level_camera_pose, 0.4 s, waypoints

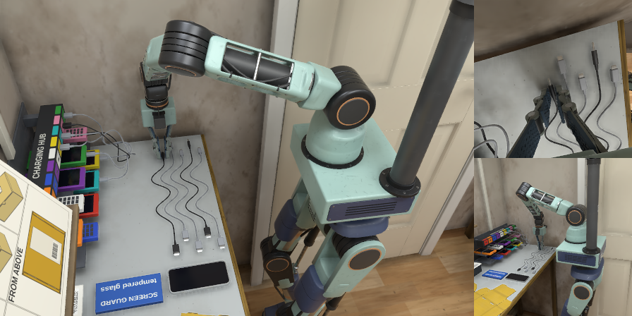R -200 905 1019, 0 100 0, 98 0 21, 13. Base. Camera 929, 2 67 74, 100 -3 0
R450726505500600500598500521013 B500500500

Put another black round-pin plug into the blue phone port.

R450727505500600500598500522000
